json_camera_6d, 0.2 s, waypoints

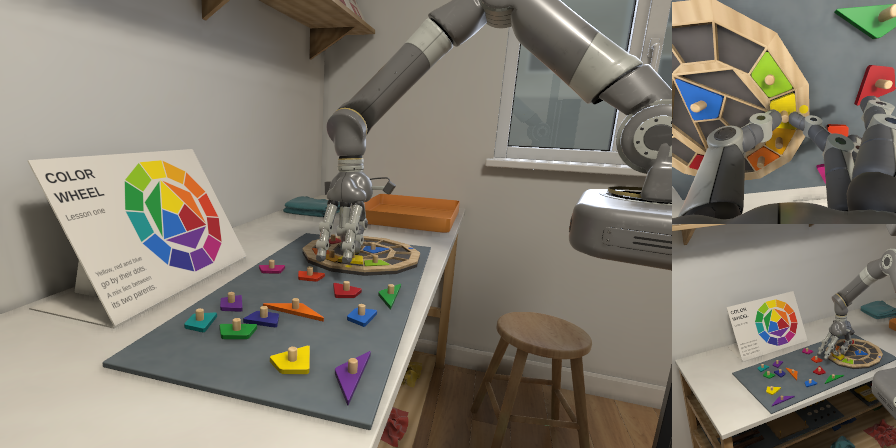R 39 52 1012, 3 99 15, -41 15 -90, 8, tips 0 -15 176, 30 105 171, 0 16 178, -30 106 171. Camera 341, 4 -97 -23
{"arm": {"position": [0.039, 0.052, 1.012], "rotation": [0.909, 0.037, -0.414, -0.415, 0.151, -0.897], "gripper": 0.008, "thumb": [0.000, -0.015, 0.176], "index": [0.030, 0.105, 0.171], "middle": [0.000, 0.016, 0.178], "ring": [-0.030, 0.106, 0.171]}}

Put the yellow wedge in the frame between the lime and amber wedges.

{"arm": {"position": [0.039, 0.054, 1.012], "rotation": [0.909, 0.037, -0.414, -0.415, 0.151, -0.897], "gripper": 0.000, "thumb": [0.000, -0.011, 0.174], "index": [0.030, 0.105, 0.171], "middle": [0.000, 0.009, 0.176], "ring": [-0.030, 0.105, 0.171]}}
